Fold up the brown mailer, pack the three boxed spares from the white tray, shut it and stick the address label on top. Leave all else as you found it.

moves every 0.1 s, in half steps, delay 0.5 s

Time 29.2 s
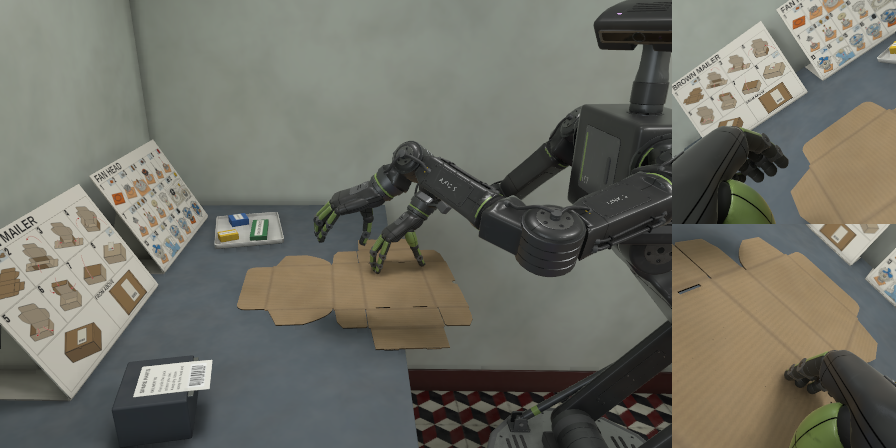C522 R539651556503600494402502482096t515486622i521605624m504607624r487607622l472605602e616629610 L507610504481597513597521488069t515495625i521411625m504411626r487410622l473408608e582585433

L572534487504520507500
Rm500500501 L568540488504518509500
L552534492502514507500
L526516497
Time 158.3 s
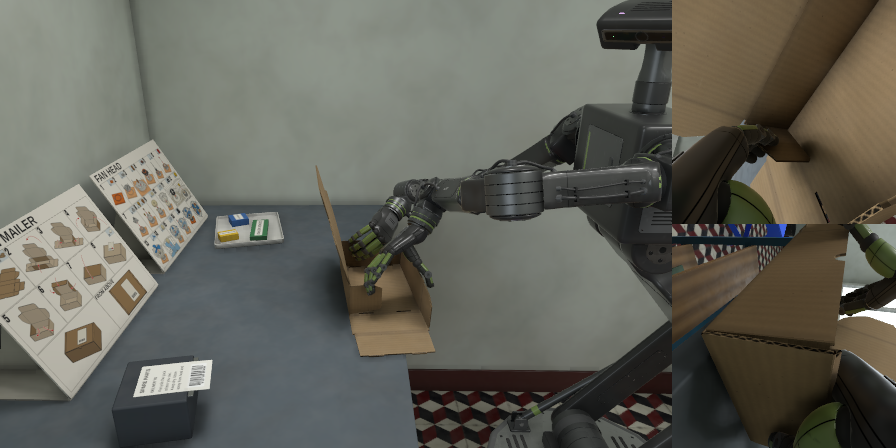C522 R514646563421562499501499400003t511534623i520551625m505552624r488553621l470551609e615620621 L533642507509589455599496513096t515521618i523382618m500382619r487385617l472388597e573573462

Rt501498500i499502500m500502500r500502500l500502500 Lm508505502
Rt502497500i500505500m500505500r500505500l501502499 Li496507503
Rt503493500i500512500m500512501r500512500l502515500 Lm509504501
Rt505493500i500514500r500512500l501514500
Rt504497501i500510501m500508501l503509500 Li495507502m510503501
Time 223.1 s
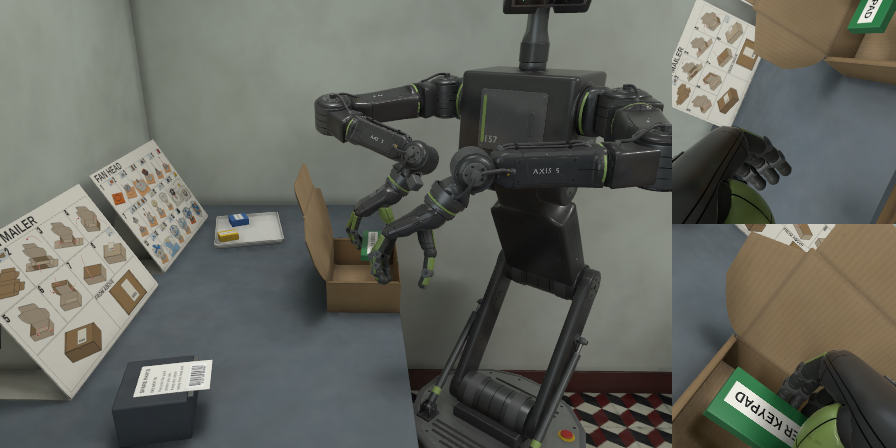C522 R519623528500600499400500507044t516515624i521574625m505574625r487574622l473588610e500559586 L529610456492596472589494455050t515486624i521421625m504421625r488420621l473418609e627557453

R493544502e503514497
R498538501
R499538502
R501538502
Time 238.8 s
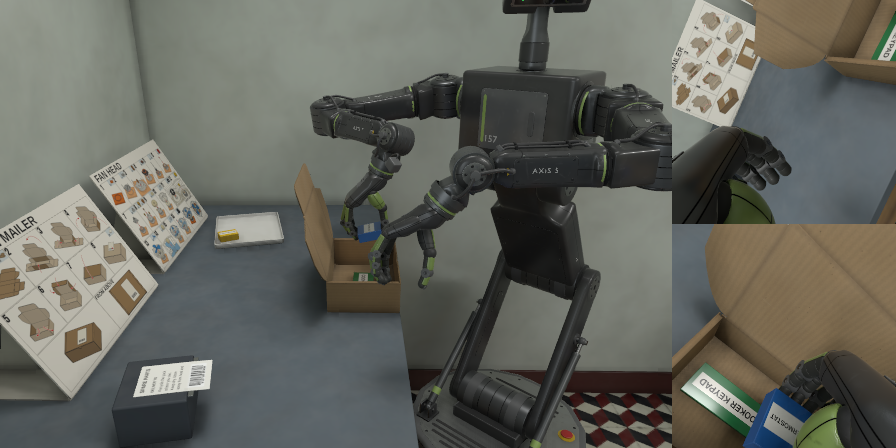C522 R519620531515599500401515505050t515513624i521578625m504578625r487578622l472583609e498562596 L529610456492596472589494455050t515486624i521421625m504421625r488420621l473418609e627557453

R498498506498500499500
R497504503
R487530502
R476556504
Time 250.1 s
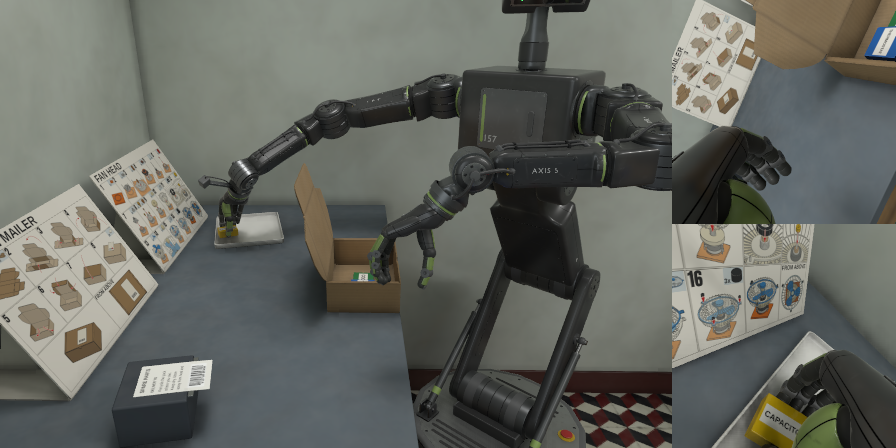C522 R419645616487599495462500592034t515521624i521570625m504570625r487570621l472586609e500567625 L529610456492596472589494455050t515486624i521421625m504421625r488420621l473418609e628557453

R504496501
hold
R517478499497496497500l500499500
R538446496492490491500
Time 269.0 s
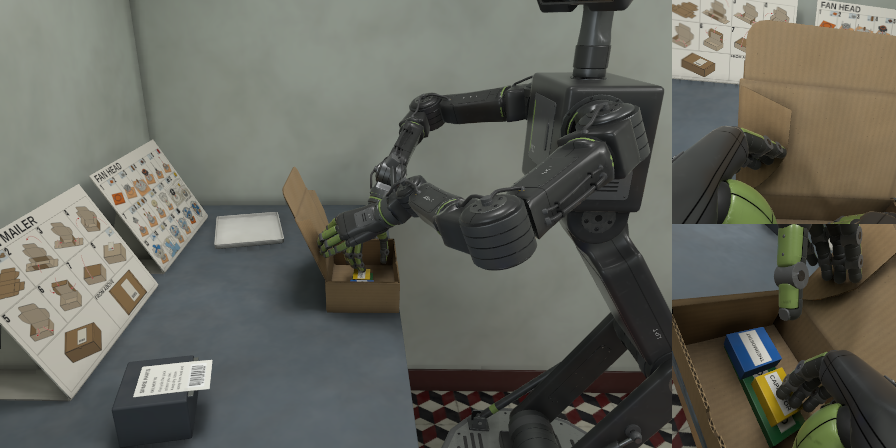C522 R520642543513598488415505447049t515515624i521580626m504578624r487582621l473582609e566566625 L503620524484575564597502523096t515512623i523398626m504395626r488393622l472396602e554576426

Rr500503501 Li500499500
hold
L500502500498504499500t500488502i500504502m500506500r500507500l500505503
Rr501502501 L520498495491516495500t500483502i500510502m500511500r500512500l500509505
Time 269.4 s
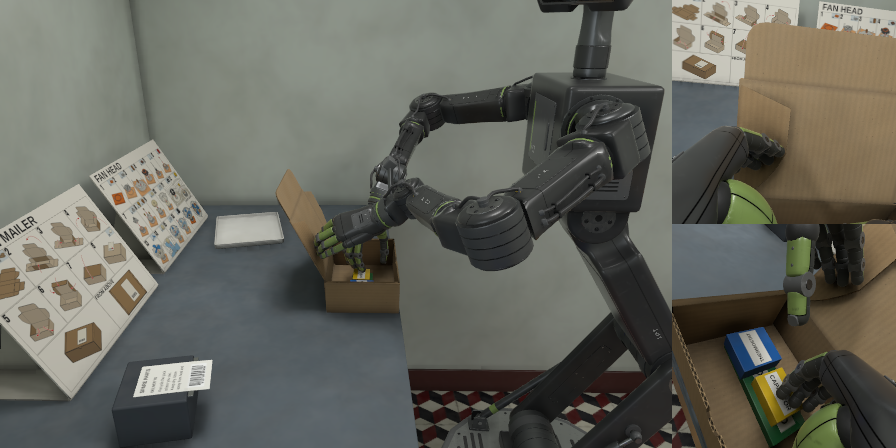C522 R520642543513598488415505447050t515515624i521580626m504579624r487582622l473582609e566566625 L503620524484575564597502523096t515512623i521395624m504395625r488393622l472396602e554576426

Rm497521503 L538494492485526494500t500485501i500509501m500512500r500511500l500509505
Rr501501501 L541496493481530493500t500489500i500512500m500512500r500511500l500510504
L538500496479532494500t500490499i500509499m500512500r500512500l500511503
L532502503478532496500t500494500i500510500m500512500r500511500l500511501
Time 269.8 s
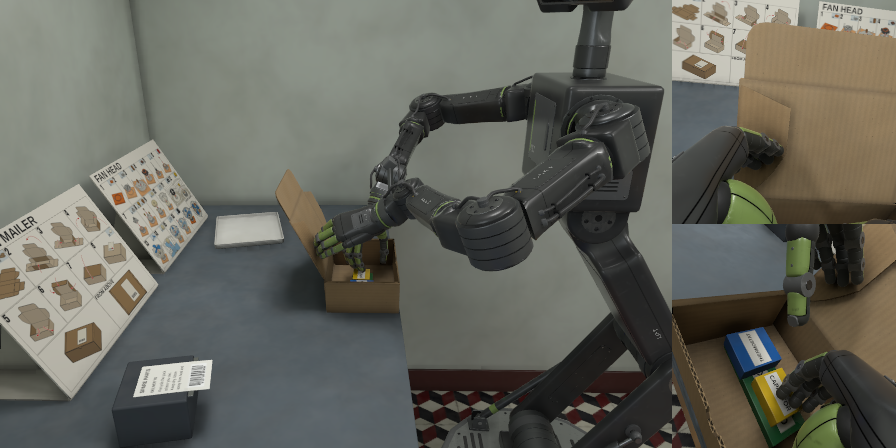C522 R520642543513598488415505447049t515515624i521580626m504579624r487582622l473582609e566566625 L503620523484575564597502522096t515512623i521394624m504394625r488393622l472396602e554576425

Rr501500500 L524506509478530498500t500494500i500510500m500505500r500505500l500502500
L520508512477530500500i500505500m500505500r500505500e480470519
Rr501499500 L517512513477530500500i500504500l500501499e476466524
L515512515477528502500t500496500e477476529
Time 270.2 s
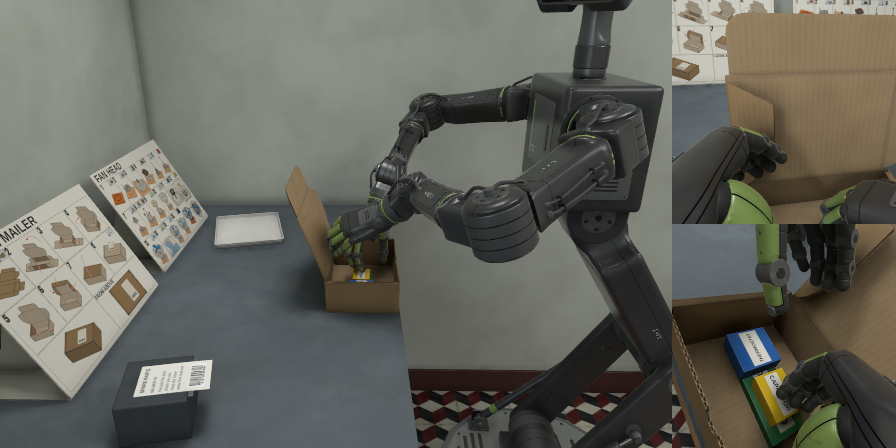C522 R520642543513598488415505447049t515515624i521580626m504578624r487582622l473582609e566566625 L512619522499582557600499504070t515494625i521408626m504409625r488408622l473410609e554569422

L512512516476528504500t501485498i500508499m500505499e477478531
Rr501499501 L512514518476530504500t500499500i500501500m500501500e475478537
R512528510 L512518518477530502500t499504500e477482537
R516504523508498488500 L510520517479528502500m500498500
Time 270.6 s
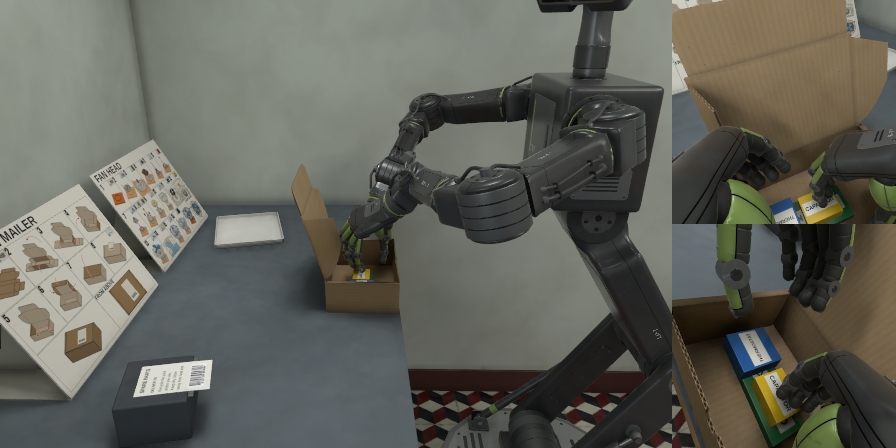C522 R520642543513598488415505447049t515515624i521580626m504578624r487581621l473582609e566566625 L518621523511590541598497481053t515487625i521419625m504419625r488418622l473415610e550562426

R519476537512496489500r500498501 L508528517480530503500
R515452542513496491500m497513502r499499500e507444519 L498546514487530501500
R517434536510496493500m500495500 L490558512498528499500
R519426535509494496500m502485499r500500499 L493562504504520499500
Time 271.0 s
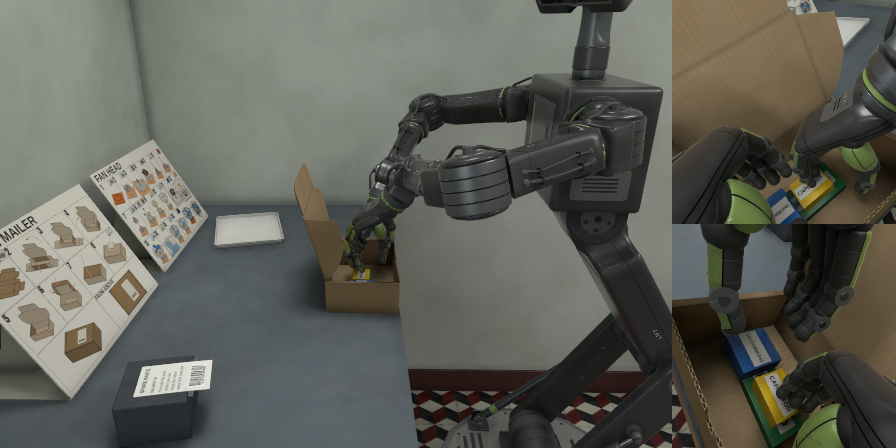C522 R520642543513598488415505447049t515515624i521580626m504578624r488581621l473582609e566565626 L522624526516596521592494460042t516480624i521423625m504422625r488420622l473419609e545558433

R518432532509494498500m503483498 L494560498507510498500
R512460518507498498500 L497556497
Rm501495499 L499548498e502526509
L504542495
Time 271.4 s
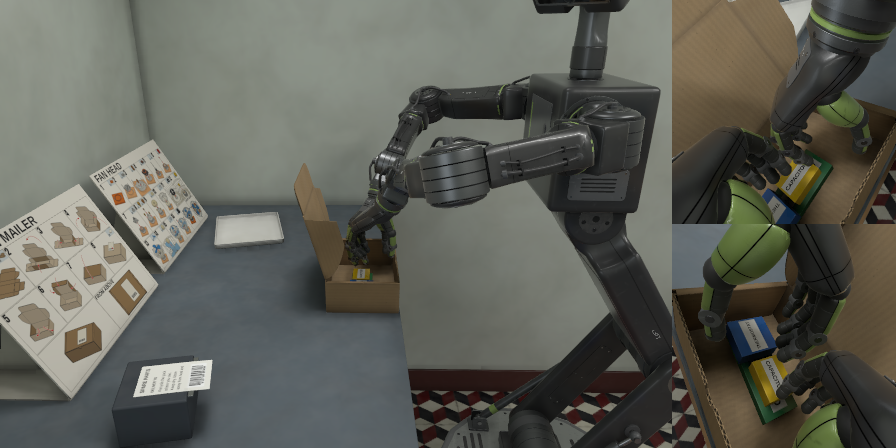C522 R523635550518598495417513445059t515515624i521580626m501599628r488580622l473582609e569555630 L521633529519598506581488442050t515486624i521421626m504421625r488420622l473419609e542560440

Lm499494503r499496502
Rm500499500 Lm499492504r499493503
Lm499490504r498492503
Li500498500m499489504r498490503
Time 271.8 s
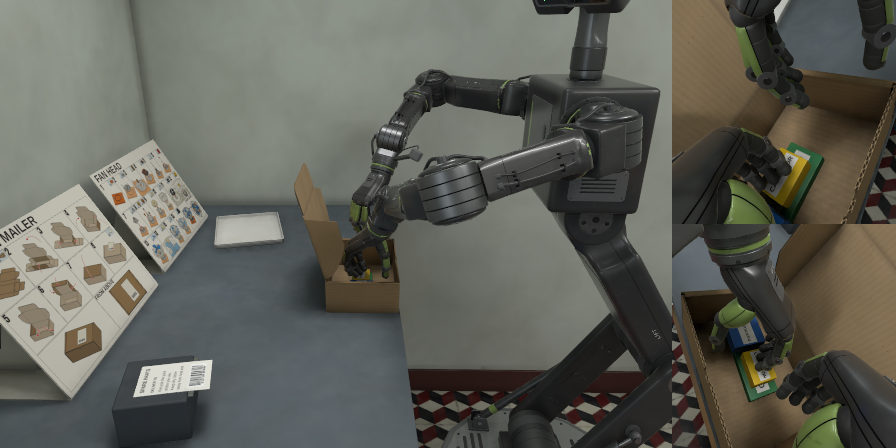C522 R526624556520598501419517444050t515515624i521580626m504581626r488580622l473582609e571549633 L519643530518598509576492435047t515486624i521421625m505425623r488424619l473419609e543566441

Lm498487505r498489504
R496500501 Li500497500m498486505r498488504
R494500500 Lm498485505r498487504
R494502500 Li500500501m499484505
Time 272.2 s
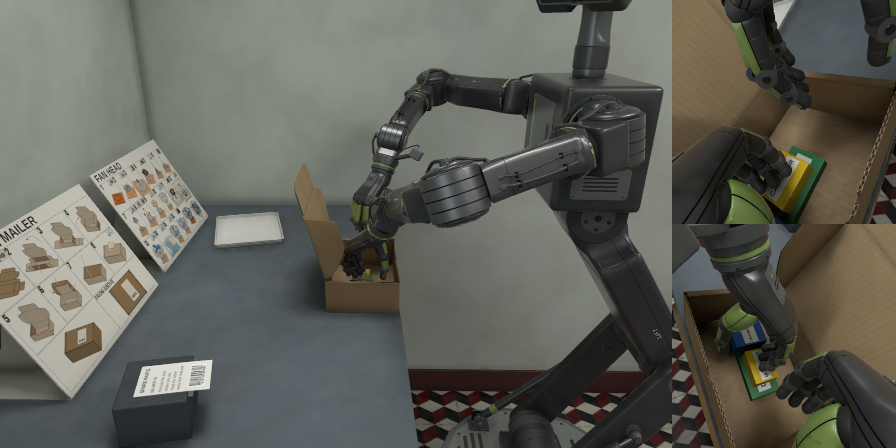C522 R526624556520598501419517444050t515515624i521580626m504580626r488580622l473582609e571549633 L519644530516598510576494435046t515486624i521422625m505427623r488426619l473419609e543566440

Li500501500m499483505r498486503
Lm499482505r498485503
Lm499481505r498484503
R495500509496502499500t500491501i500508500m500508500r500508500l500508500 Lm499480505r498484503
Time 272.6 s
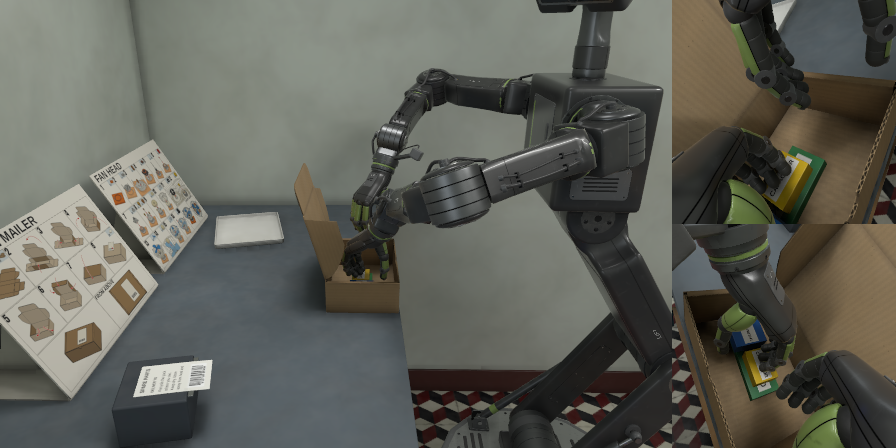C522 R526624556520598501419517444050t515515624i521580626m504579626r488580622l473582609e571550633 L519643530515598509576494435047t515486624i521420625m504426623r488425620l473419609e543566440

R489496538488512499500t500480501i500520500m500520500r500517500l499518496 Lm499480504r498483502
R483496566480524498500t500477500i500524499m500524500r500525500l500520493 Lm499479504r498483502
R483496576478528498500t500482497m500518499l500514494 Lm498479504r498482502
R481496576476526497500t500491498i500507498m500509499 Lm498478504
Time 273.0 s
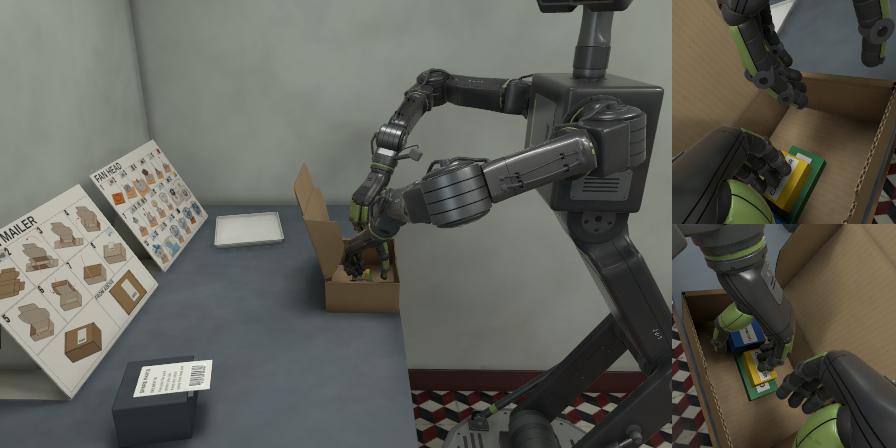C522 R526624556520598501419517444050t515515624i521580626m504579626r488580622l473582609e571550633 L519643530515598509576494435048t515486624i521421625m504425624r488424621l473419609e543566440

R478494569477526493500 Lr498482501
R477494560480526490500e535504522 L502540492497500489500r498481501
R476494549482524484500e520500512 Lm499477503
R476494541481522478500 Lr498481501
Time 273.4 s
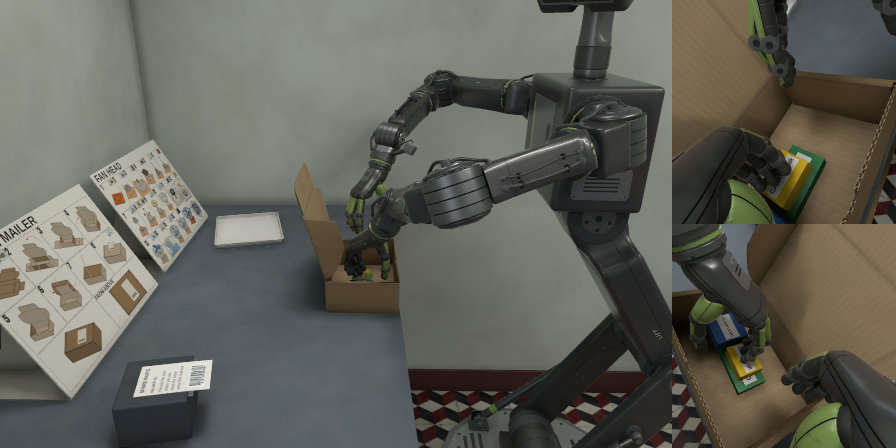C522 R523623567520597486412511454096t515491624i522604625m504603626r488604622l472602604e581552642 L519643530515598510576495436048t515486624i521421625m504424625r488423621l473419609e543566440

R476492535482520474500 L502540494m499477503
R475492530485518473500 Lm499476503
R475492528485516473500
R475494528484516475500 Lr498485501
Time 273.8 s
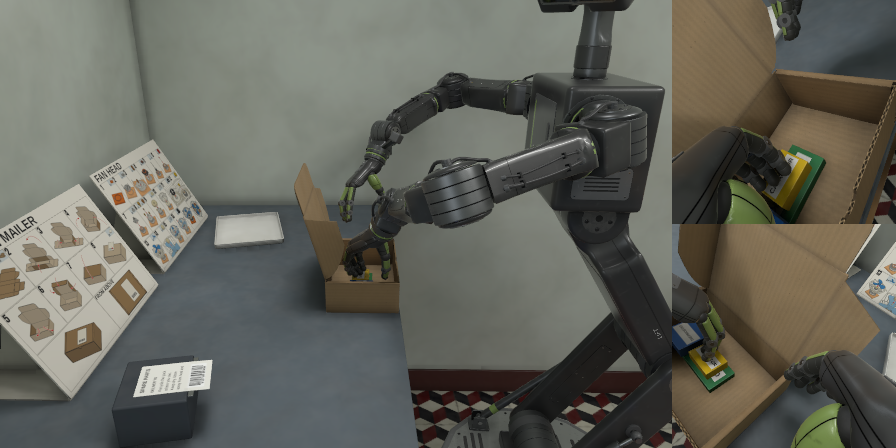C522 R520621580522592467405512470096t515488623i522605624m504606625r488606622l473603603e590554648 L520643530515598510576495436049t515486624i521421625m504423625r488421622l473419609e543566440

R471494527484518475500
R462494523484518475500 Lm498479503r498487501
R443500517482516476500 Lm498480503r498489501
R435504500480512482500 Lm498481503r498490501
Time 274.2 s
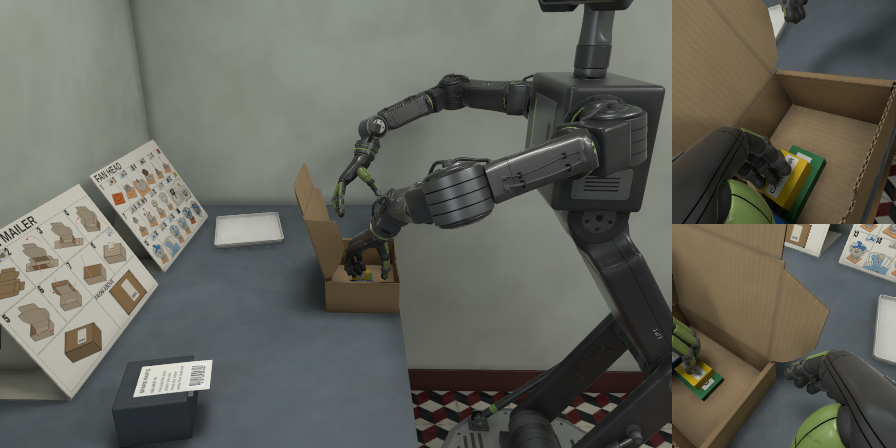C522 R516618586533581451406528481096t515488623i522605624m504606625r488606622l473603603e588556647 L519643530514598510576495436050t515486624i521421625m504421625r488418622l473419609e543566440

R450504463484508489500e455514462 Lr498492501
R468502443491504495500e468504472 Lm499482503
R484500462496502499500 Lr498493501
Lm499482503r498494501
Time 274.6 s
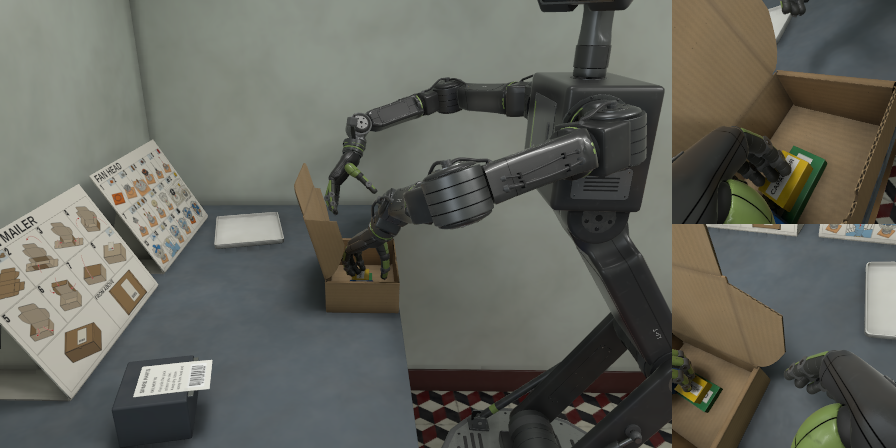C522 R508616590540567437410543489096t515488623i522605624m504606625r488606622l473603603e582559643 L519643530514598510576496435051t515486624i521421625m504419625r487415622l473419609e543566440

Lm499483503r498495501
Lr499496501
hold
R496502499 Lm499483503r499497501
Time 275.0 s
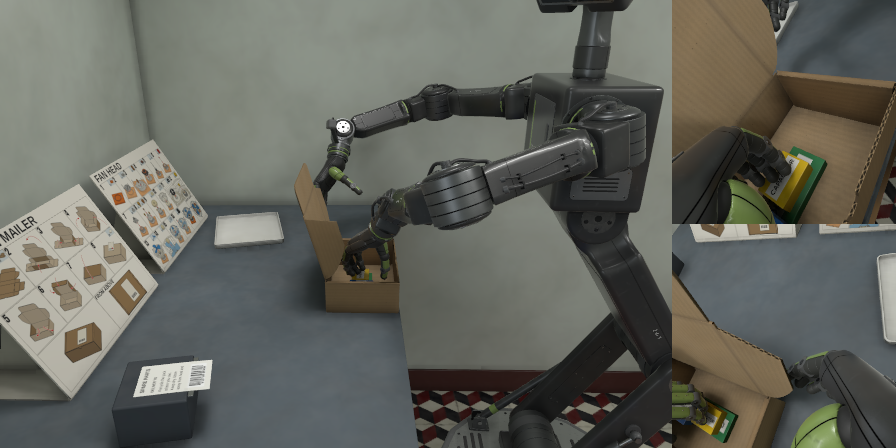C522 R502616581541559430412547488096t515488623i522605624m504606625r488606622l473603603e575561636 L519643530514598511576496435051t515486624i521421625m504419625r487416622l473419609e543567440

hold
R496504501 Lm499483504r499498502
Lm499483504r499499502
Lm499483504
Lr499499501
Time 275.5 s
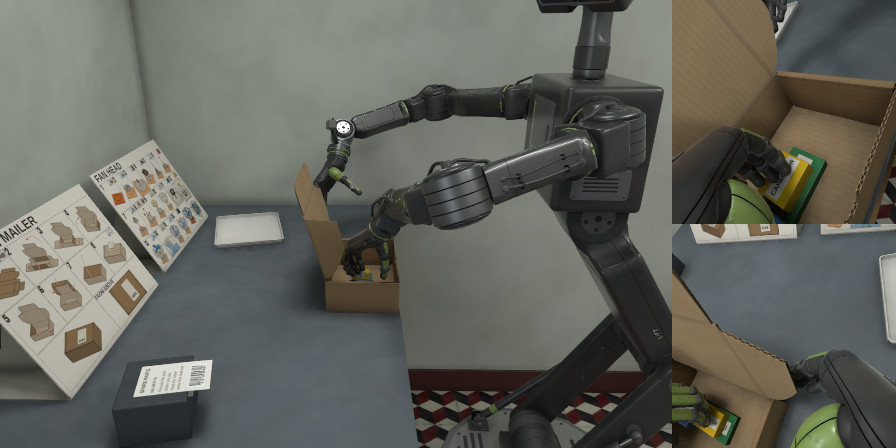C522 R502616582540559430412546488096t515488623i522605624m504606625r488606622l473603603e575561637 L519643530514598511576496435050t515486624i521421625m504420625r487417622l473419609e543566440

Lr499499501
R515496500501502502500
R539490501503506505500 Lm498482503r499500501
R552488492504510509500
R554492480505512512500 Lr499500501
R547494466504514514500i499499501 Lm498481503r499501501
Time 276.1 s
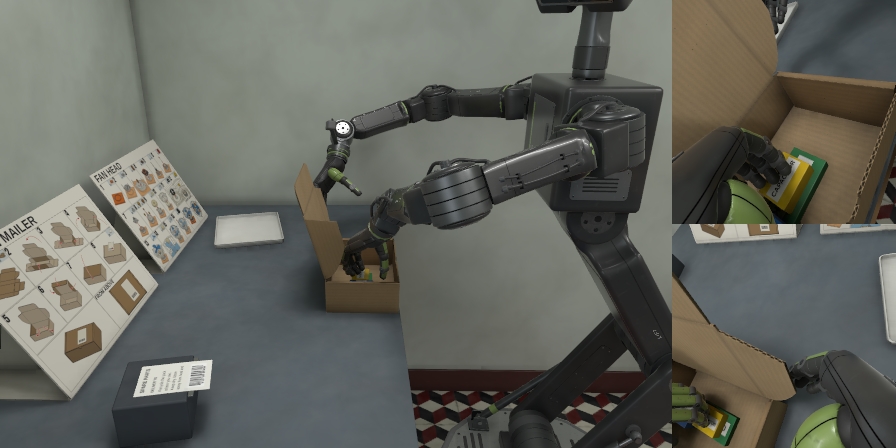C522 R501617582540559430412546488096t515488623i522605624m504606625r488606622l473603603e575561636 L519643530514598511576496435050t515486624i521421625m504421625r487418622l473419609e543566440

R538494453504514514500e529466521
R528494444506514514500i500497501e510462507
R519494441506514516500m501497501e495464496 Lm499480503r500501501
R508496442506514516500i501496501m501496501e482470489 Lr500502501
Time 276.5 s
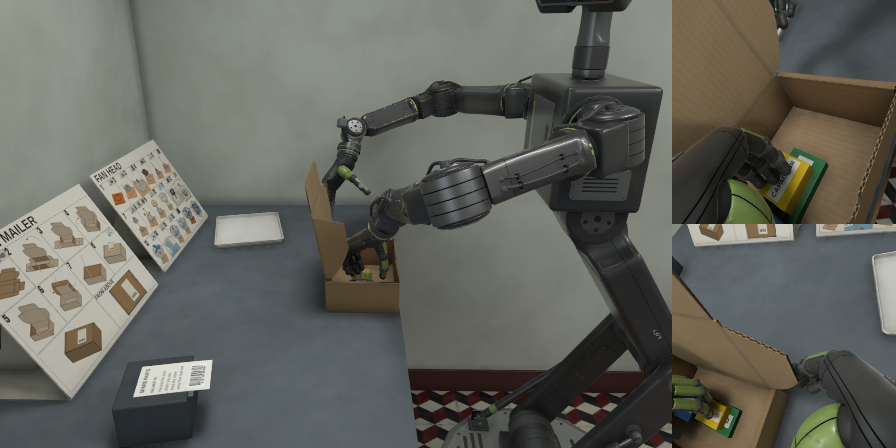C522 R510615581533563429409541495096t515488623i521607623m504607625r488606622l473603603e586557646 L519643530514598511576496435049t515486624i521421625m504422625r487418622l473419609e543566440

R501502444506512514500i501497501e482502491
R494506446506514514500m501496501e482538489 Le497508510
R486510448508516517500i500500501m501495501 Lm499479503r500503501
R477512448507518519500i500501500r500496501
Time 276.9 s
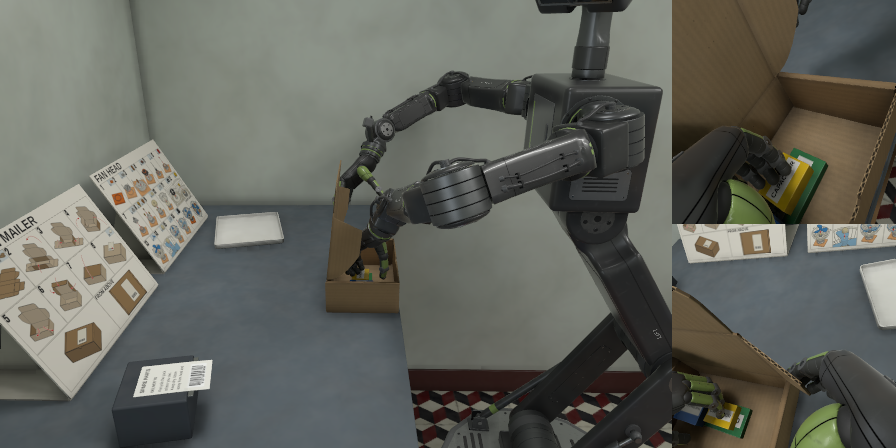C522 R517614572516569429405530508096t515488623i520607623m503609625r488607621l473603603e590550648 L519643530514598510576496435049t515486624i521421625m504422625r487418622l473419609e543566440

R468516451507520521500m500499500
R460520459505518518500i500501500m499502500r500498501l499501499
R450524469504514514500r500501500 Lr500504501
R449524481503512511500r500501500
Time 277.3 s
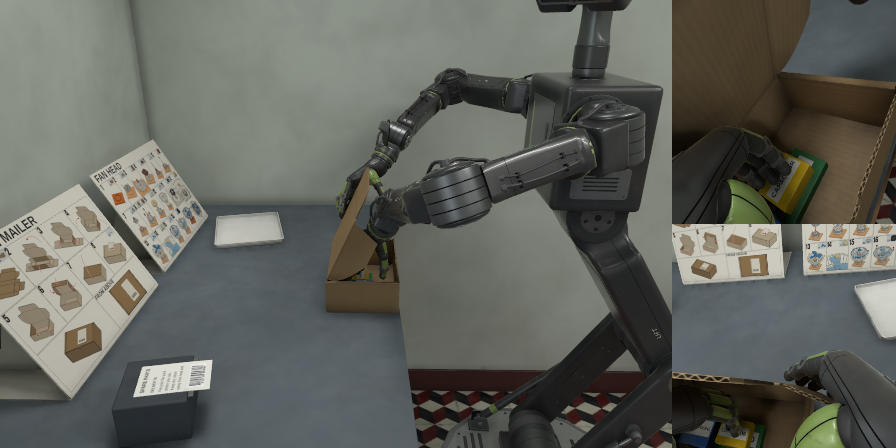C522 R516614561499573432403517520096t515488623i521604624m504607625r487610621l472604603e585555645 L519643530514598510576496435049t515486624i521421625m504422625r487418622l473419609e543566440

R465524484 Lr500505500
Lm499479503
Lr500506500
hold
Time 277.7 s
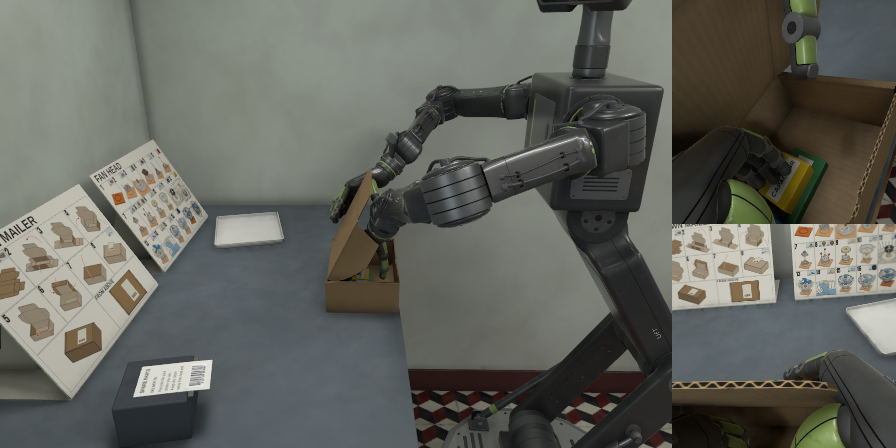C522 R509616552480575437405502532096t515488623i521605625m504605626r488606622l472603603e578565639 L519643530514598510576496435050t515486624i521421625m504421625r487418622l473419609e543566440

hold
Lr501505500
R494518486 Lm500479503r501505500
Lm501479503
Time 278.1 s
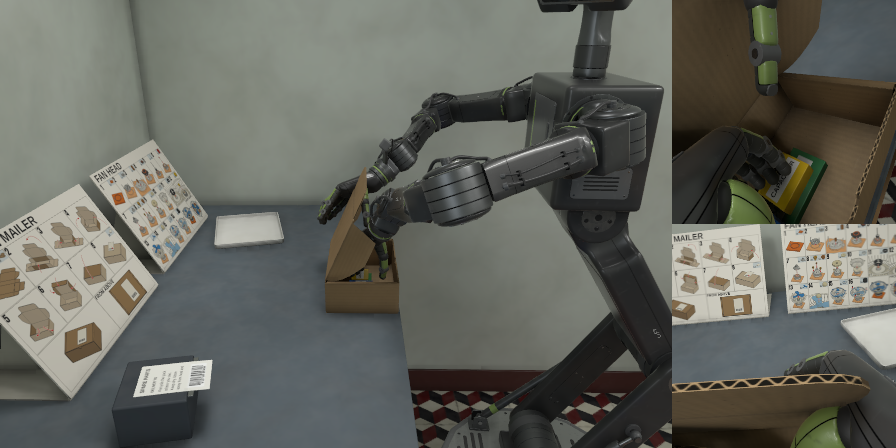C522 R504617552474574438407498536096t515488623i521605624m504606626r488607622l472601604e577567637 L518643530514599510576496435050t515486624i521421625m503422625r487419622l473419609e543566440

R494518490 Lr500505501
R496520520e512502510 Lr500504501
R497524553500500500500t500501500e535498531
R498524574490494499500e551494541
R502522575482486499500
R502518565475480499500t500499500 Lm500480504
R501518554473478501500 Lr498503501
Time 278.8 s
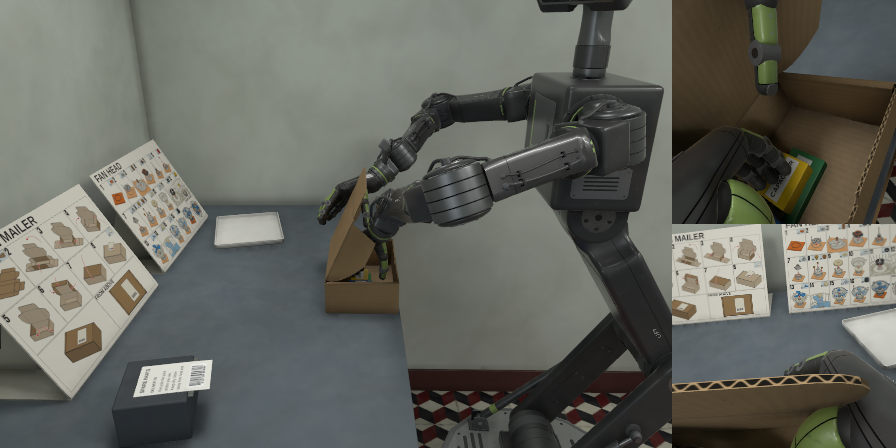C522 R504617552475574438406498535096t515488623i521606624m504606626r488607622l472601604e578566638 L518643530514598510576496436050t515486624i521421625m504421624r488421621l473419609e543566440

R498514543470478502500
R499512533471476500500 Lm500480504
R499510525473476501500 Lm501481504
R500508521473476501500
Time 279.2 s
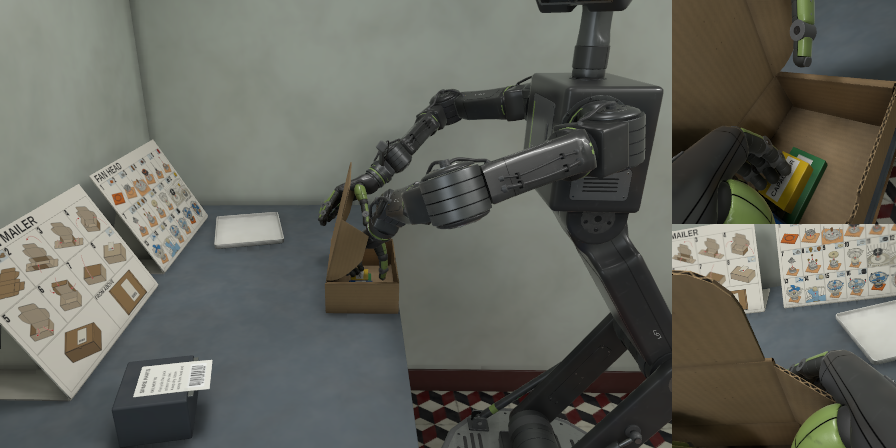C522 R505622566481569430404502528096t515489623i521606624m504606626r488607622l472601604e588564646 L518643530514598510576496435050t515486624i521421625m504421624r489421621l473419609e543566440

R504510516471476498500
R503508511473476499500 Lr498502501
R502504507484486499500
hold
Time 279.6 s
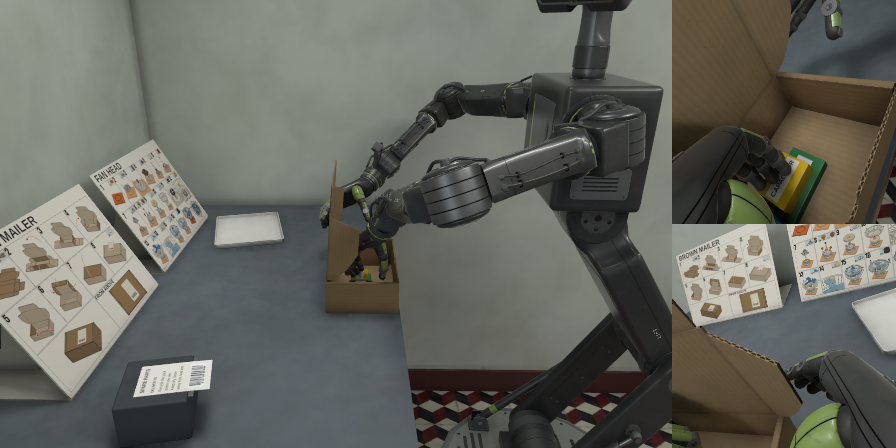C522 R506625575495552415401505509096t515487623i521606624m504606626r488607622l472601604e586559645 L518643530514598510576496435050t515486624i521421625m504421624r488421621l473419609e543566440

Lr498501501
hold
hold
Lr497500501
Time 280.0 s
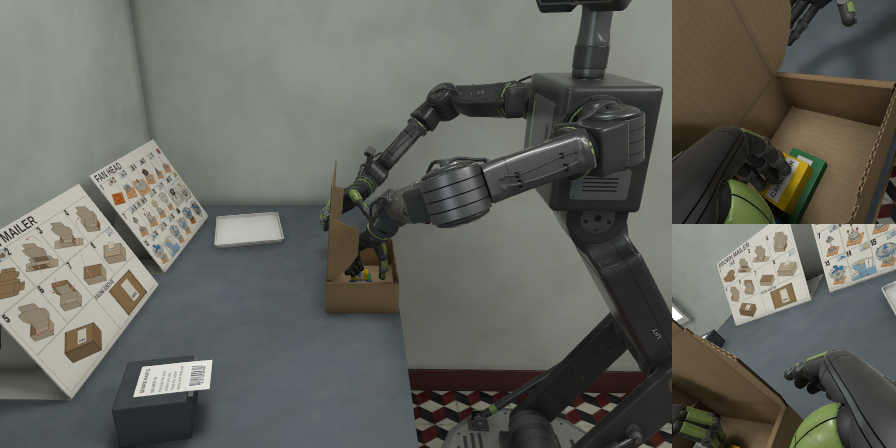C522 R507626578511535407401506490096t515488623i521606624m504606626r488607622l472601604e581563641 L518643530514598510576496435050t515486624i521421625m504422624r488421621l473419609e543566440

hold
R499500498 Lm502481504
hold
Lr498499501
R500500500 Lr498499501
hold
R511502499499504502500 Lr498498501
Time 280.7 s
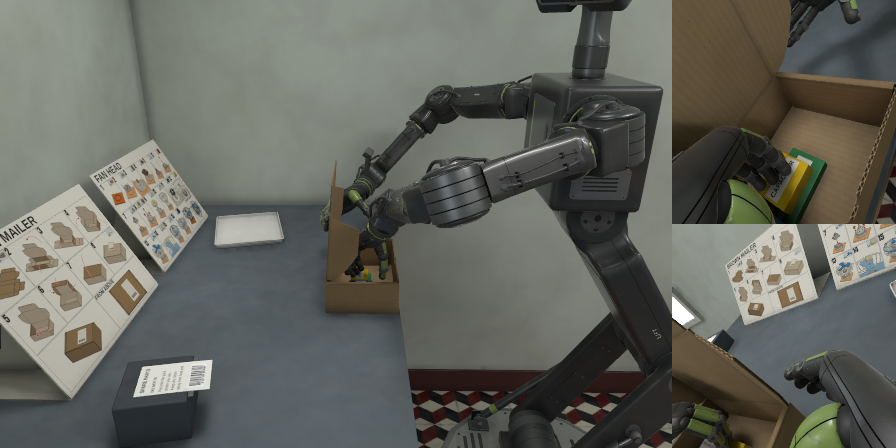C522 R508626578511534407401506490096t515488623i521606624m504606626r488607622l472601604e581563641 L518643530514598510576496435050t515486624i521421625m504421624r487421621l473419609e543566440

R533508495500512506500
R549512487500520508500
R552512479500522508500
R545508473507520506500 Lr499498501
R536500469517518505500 Lm501482504
